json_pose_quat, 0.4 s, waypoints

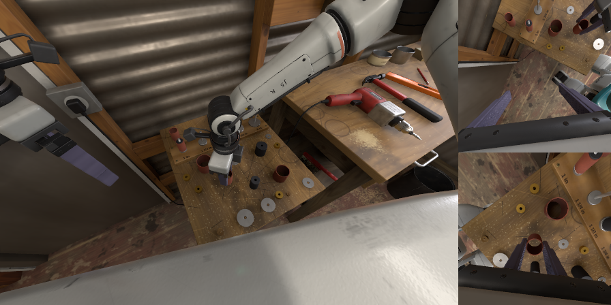R 370 -53 813, 0 0 -100, 89 -46 0, 41. L 370 250 989, 0 0 -100, -64 -77 0, 128. Base. Head -12 55. Camera 140 -15 1277, 56 -12 -82, -21 -98 0
{"right": {"position": [0.370, -0.053, 0.813], "rotation": [0.001, -0.853, -0.521, 0.000], "gripper": 0.041}, "left": {"position": [0.370, 0.250, 0.989], "rotation": [0.001, -0.939, 0.343, 0.000], "gripper": 0.128}, "base": [0.000, 0.000, 0.000], "head": [-0.210, 0.958]}

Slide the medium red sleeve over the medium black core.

{"right": {"position": [0.509, -0.067, 0.861], "rotation": [-0.002, -0.895, -0.446, 0.002], "gripper": 0.039}, "head": [-0.211, 0.958]}
